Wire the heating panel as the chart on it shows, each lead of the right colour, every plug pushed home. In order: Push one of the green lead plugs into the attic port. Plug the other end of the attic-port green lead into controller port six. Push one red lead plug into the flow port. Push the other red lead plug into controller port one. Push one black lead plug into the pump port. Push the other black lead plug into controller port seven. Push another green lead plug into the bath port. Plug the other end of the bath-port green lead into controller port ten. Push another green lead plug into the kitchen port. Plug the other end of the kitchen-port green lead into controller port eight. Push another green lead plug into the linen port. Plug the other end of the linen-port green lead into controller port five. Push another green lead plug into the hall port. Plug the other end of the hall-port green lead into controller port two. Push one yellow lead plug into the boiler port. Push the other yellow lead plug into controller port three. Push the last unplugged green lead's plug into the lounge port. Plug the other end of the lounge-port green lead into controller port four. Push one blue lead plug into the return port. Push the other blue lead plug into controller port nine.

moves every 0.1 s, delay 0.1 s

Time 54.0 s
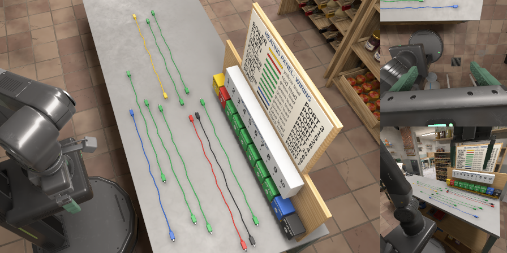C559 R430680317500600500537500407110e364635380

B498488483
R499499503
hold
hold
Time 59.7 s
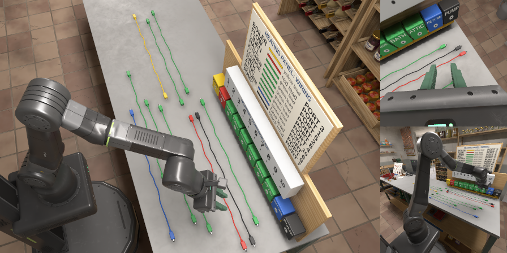C559 R530750334558581489481500402030e417662367

R531517497500528498500
R530517497500529498500
R530518496499529499500
R530520497499529499500
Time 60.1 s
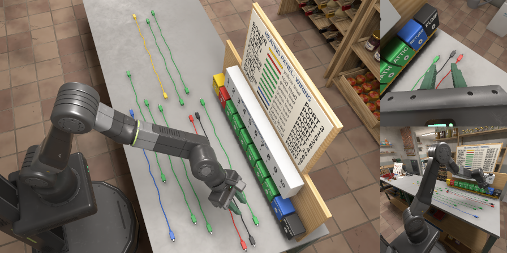C559 R545760333547580462438500422030e434672370

R530525498499529498500
R526530499499524498500
R520534501499516499500
R514532503499509499500
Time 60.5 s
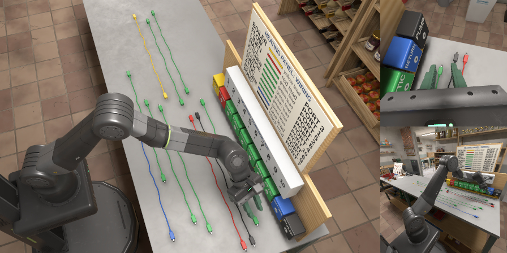C559 R556772333534579449417500444030e453688373

R508526503500504499500
R504516502
R501505501500500500500
hold
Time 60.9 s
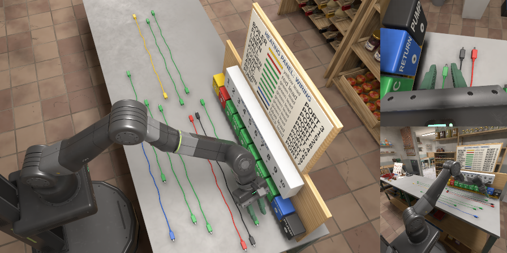C559 R558780333533579448415500447030e457694374

hold
hold
R498506501500501500500
R498514501500502500500
R498519501500503500500
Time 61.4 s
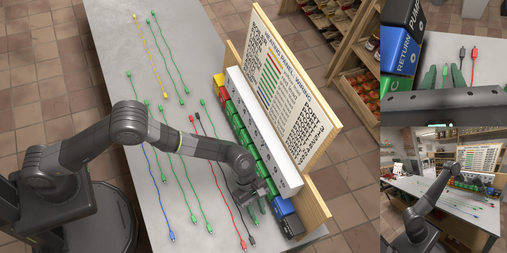C559 R558784333531579447414500448030e459695374

R498519501
R498517501
R499514500500501499500
R499509500
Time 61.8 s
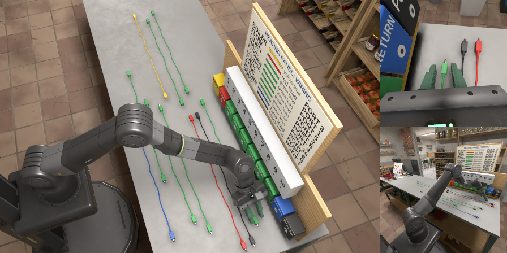C559 R558791333531579447413500450030e461699374

R499506500500500500500
R499502501
hold
R499499501500500500470
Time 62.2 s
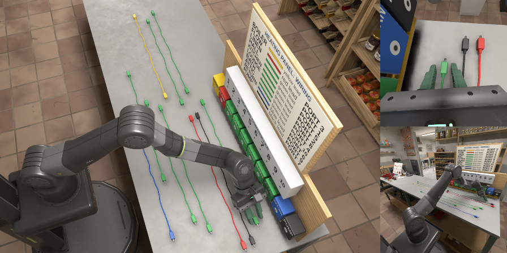C559 R558793334531579447413500450030e462700374

hold
hold
hold
hold
hold
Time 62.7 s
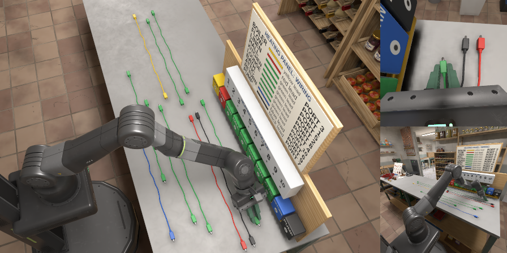C559 R558793334531579447413500450013e462700374

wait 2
R494487499
R489473497500499500500
R486458496500497500500
R486450497500495500500
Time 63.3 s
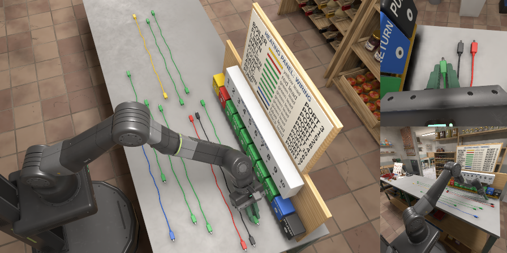C559 R555782332532579448414500448013e456692374

R486454500500487500500
R488465504500479500500
R491480507500474500500
R493493509500472500500
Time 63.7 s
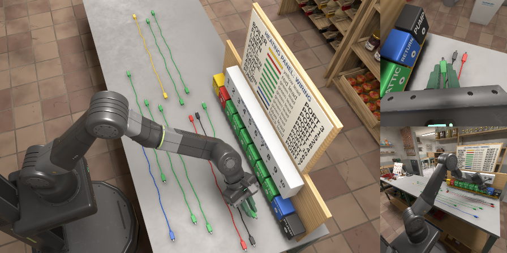C559 R550767334547579461436500423013e443679371

R494499510500471500500
R493498511500471500500
R492498511500471500500
R492498511500471500500
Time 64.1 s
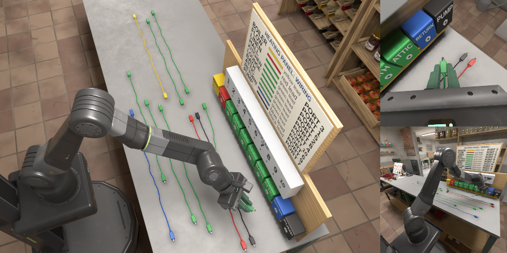C559 R547767338559579481470500405013e436673369

R491499510500471500500
R491499511500471501500
R494500513500471501500
R500502515500472500500
